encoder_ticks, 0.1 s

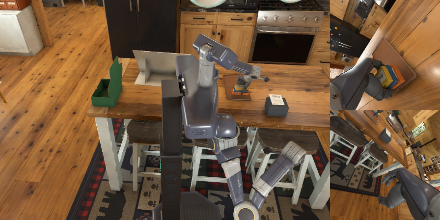R joints 72 59 -64 118 79 -87 -31, 415 -243 163, 18 -9 -98, 47 88 1, 39, tips 15 20 124, 24 74 125, 6 74 125, -10 40 66, -22 39 60. L joints 73 89 -108 84 57 -89 93, 407 522 70, -26 2 -96, -15 -99 2, 50, tips 16 -11 124, 24 -76 126, 7 -76 125, -10 -43 56, -22 -42 51. Torso joints 656. Base. Camera -178 -1046 1170, 3 78 -62, 100 -5 -2
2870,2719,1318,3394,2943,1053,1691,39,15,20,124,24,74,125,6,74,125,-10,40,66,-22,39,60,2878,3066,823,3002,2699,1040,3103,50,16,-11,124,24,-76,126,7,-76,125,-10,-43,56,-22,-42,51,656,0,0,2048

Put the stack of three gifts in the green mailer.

2869,2721,1321,3394,2945,1052,1693,39,15,19,125,24,74,125,6,74,125,-10,40,66,-22,39,60,2896,3096,811,3097,2684,1079,3072,35,17,-45,117,23,-60,123,6,-60,120,-10,-44,55,-22,-42,51,654,0,0,2048
